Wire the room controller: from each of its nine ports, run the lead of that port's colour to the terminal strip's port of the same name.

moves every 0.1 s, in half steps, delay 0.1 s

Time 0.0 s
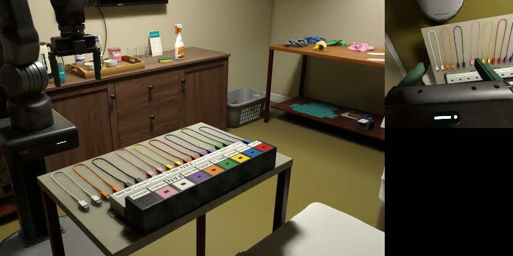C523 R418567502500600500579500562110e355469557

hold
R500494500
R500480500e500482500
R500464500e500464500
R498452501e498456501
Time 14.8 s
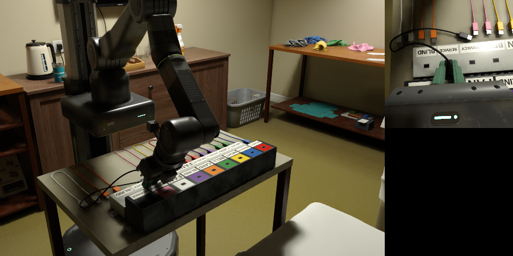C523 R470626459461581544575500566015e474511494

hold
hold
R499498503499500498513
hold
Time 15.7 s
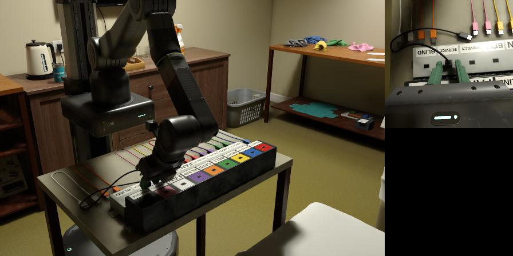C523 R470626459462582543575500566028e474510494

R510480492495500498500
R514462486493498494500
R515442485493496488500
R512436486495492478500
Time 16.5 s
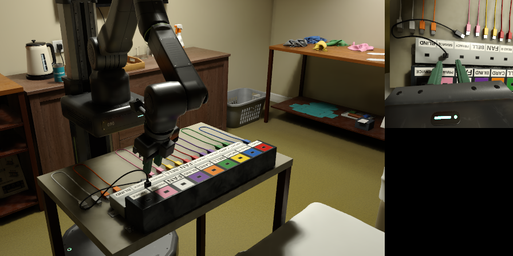C523 R473611457487590541559474577028e464494499

R489498537511472448500
R487498542507472445500
R485498543503472445500
R485498543498474444500
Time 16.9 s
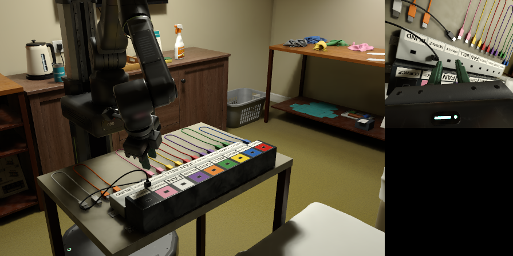C523 R470610466518587546522451584028e454489500

R487498542493476442500
R487498542487478443500
R487498542481482443500
R485498543476484443500
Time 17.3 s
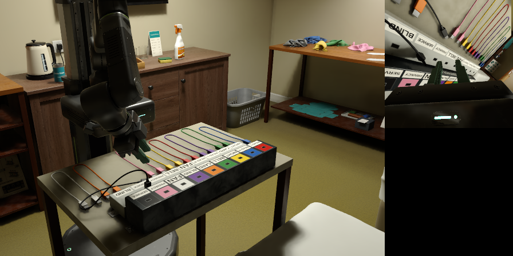C523 R468610474543580543492456589028e444485500

R485496543469486446500
R486502540463490448500
R490514534459494454500
R491530525463496463500
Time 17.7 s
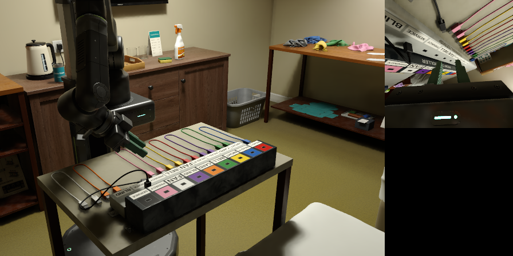C523 R465612481568567528474487596028e432484499

R496548517476498478500
R499556507488498488500
R500546504498500494500
R501528502502500499500
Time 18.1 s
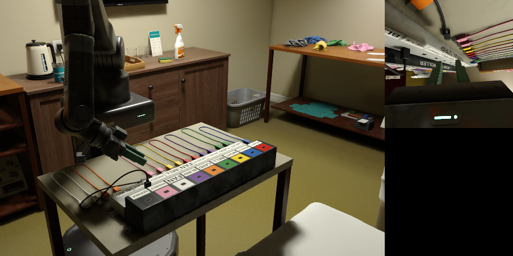C523 R465622483576562521473501596028e427494490

hold
R500502504
hold
hold
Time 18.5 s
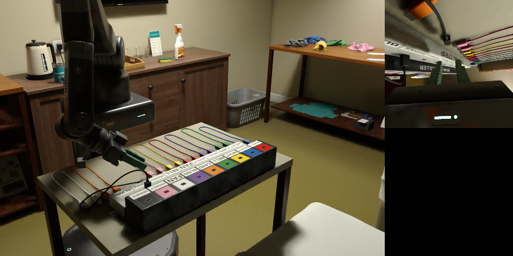C523 R465624483576562522473500596028e428495489

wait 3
R502498504
hold
hold
R501500502
R501502502
R501522502499496503500
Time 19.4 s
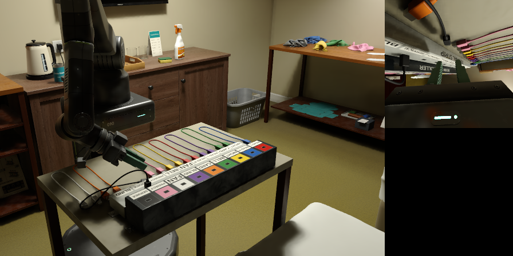C523 R465624483576562522473500596028e428495489

R501550502497492508500
R501560502
R501554502
R499536503
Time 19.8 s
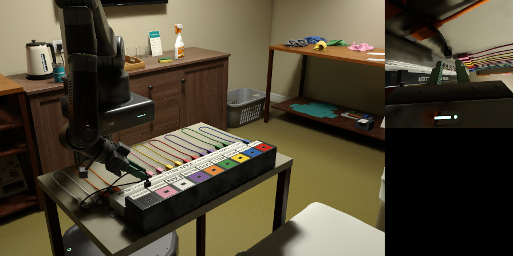C523 R465635483573564524469500595028e430504483

R499516503
hold
hold
R501498502498500501472
hold
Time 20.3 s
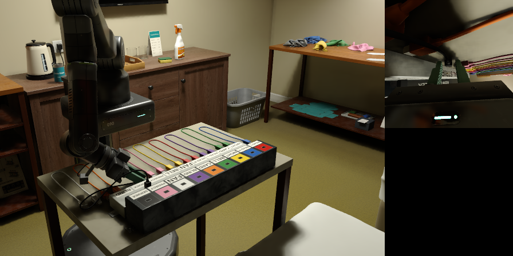C523 R465637483573565523469500595028e430506482

hold
hold
hold
hold
hold
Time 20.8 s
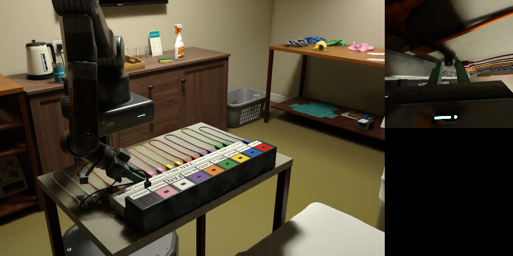C523 R465637483572565523469501595015e430506482

hold
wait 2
R499476503
R501450502503500501500
R502422495512498508500
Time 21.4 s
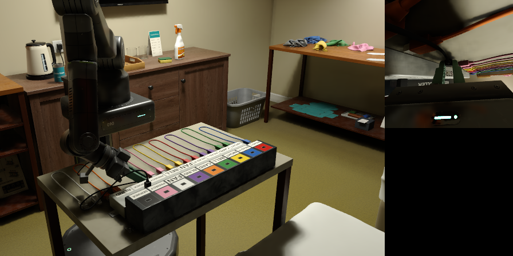C523 R465632483572565523469500595015e430501485

R504404488521498515500
R506402474530498524500
R509414459534498534500
R510448452536498544500
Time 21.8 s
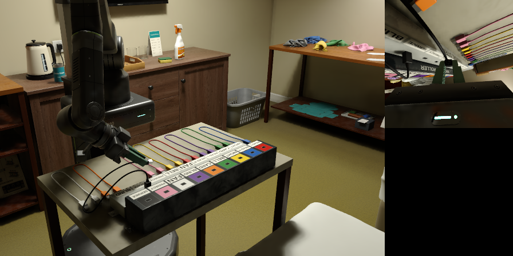C523 R465615479563569536470480593015e436487496

R512478450536502550500
R512496450531506554500
R509500449524510557500
R510500450518512558500
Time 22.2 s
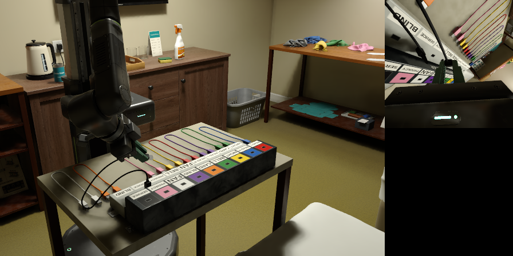C523 R468610467536577553485449585015e447492494

R510500450513514557500
R509500449507516558500
R509500449500518558500
R510498450496520558500
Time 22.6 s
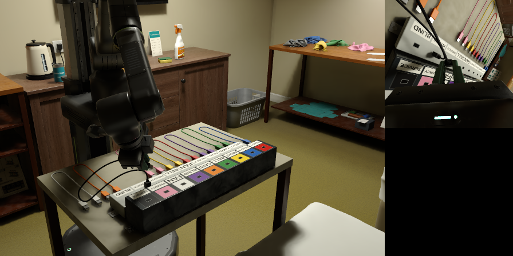C523 R470610454504582557523444580015e457501491

R510500450493522555500
R509500449490524554500
R509500449486526554500
R510500450480526552500
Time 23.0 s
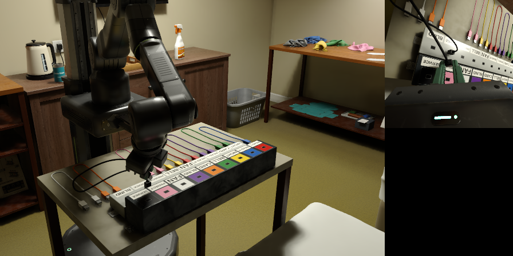C523 R471610444482583553552462577015e466512489

R509502455480526550500
R506506467481524543500
R502508480486518534500
R501506493491510521500
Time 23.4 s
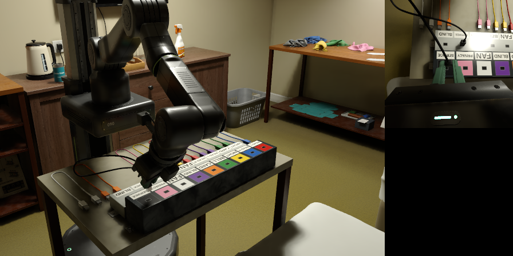C523 R473611435463580547573494568015e472522487

R500504500
R499500503
hold
hold
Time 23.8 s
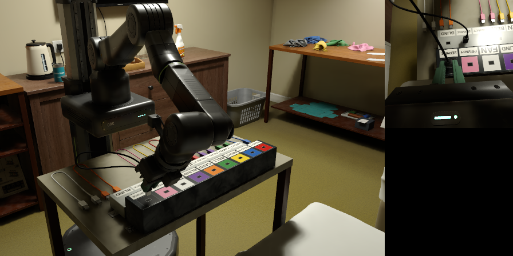C523 R473612435459579546575500566015e473524487

R499506503500502500500
R499514503
R499520503
R499520503
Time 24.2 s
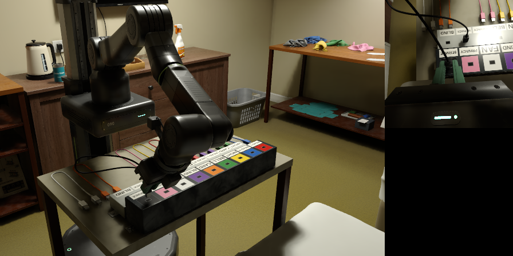C523 R473614435460579546575500566015e473526486

R499522503
R499524503
R500528504
R500532504500500500500
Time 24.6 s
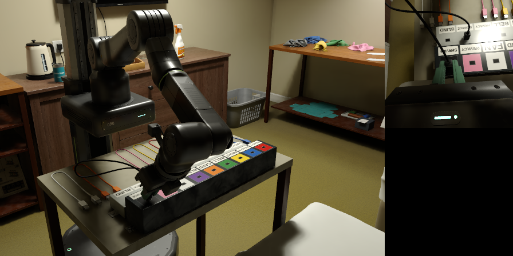C523 R473618434459579547575500566015e473529485

R500530504
R499522503
R499510503
R499500503
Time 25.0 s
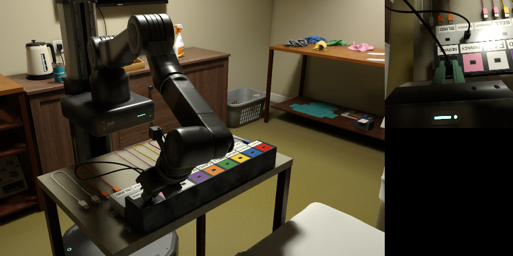C523 R473619434459578547575500566015e473530485

R499498503
R499496503
hold
hold
